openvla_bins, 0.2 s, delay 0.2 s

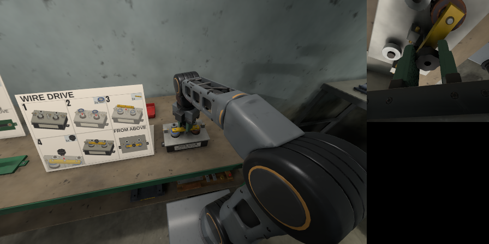R 10 13 524, 0 73 68, 79 42 -45, 29. Base. Camera 483, 0 -73 -69

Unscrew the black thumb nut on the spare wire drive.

128 128 128 128 128 128 119 128 128 128
